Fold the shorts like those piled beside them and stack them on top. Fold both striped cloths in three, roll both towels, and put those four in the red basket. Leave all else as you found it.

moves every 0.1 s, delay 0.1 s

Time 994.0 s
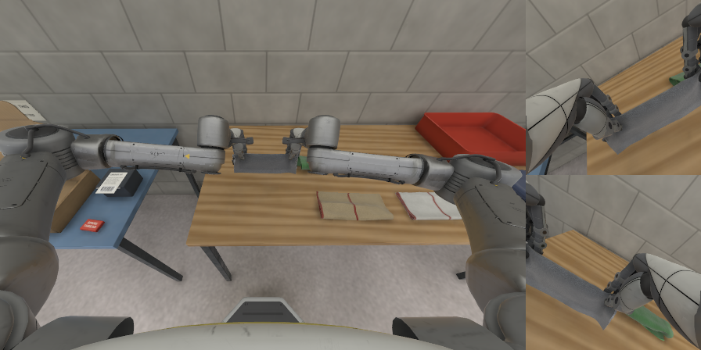C549 R525615375486598511499489599003t516538635i527556636m505559636r489549630e616579311 L479616375514599510498510401005t517461635i525440636m506440635r489445630e386564317 E500549

Rt505539481 Lt505462482 B502460499
Rt505539481 Lt505462482 B502457499
Rt505539481 Lt505462482 B502453500
Rt505539481 Lt505462482 B502450500
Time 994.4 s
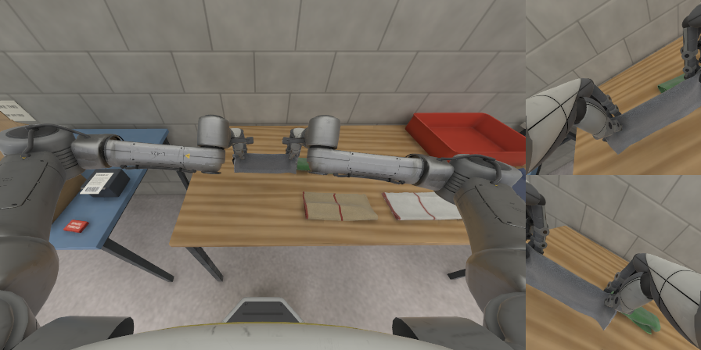C549 R525615375486598511499489599003t516538635i527556636m505559636r489549630e616579311 L479616375514598510498510401005t517461635i525440636m506440635r489445630e387564317 E500549

Rt505539481 Lt505462482 B502446500
Rt505539481 Lt505462482 B502443499
Rt505539481 Lt505462482 B502441500
Rt505539481 Lt505462482 B502438500
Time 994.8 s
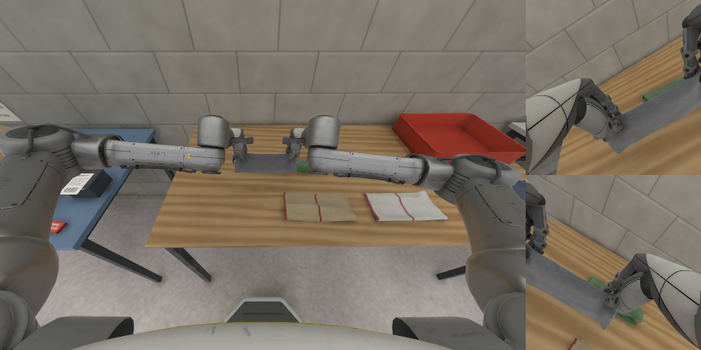C549 R525615375486598511499489599003t516538635i527556636m505559636r489549630e616579311 L479616375514598510498510401005t517461635i525440636m506440635r489445630e387564317 E500549

Rt505539481 Lt505462482 B503435500
Rt505539481 Lt505462482 B503432499
Rt505539481 Lt505462482 B503431499
Rt505539481 Lt505462482 B502429499
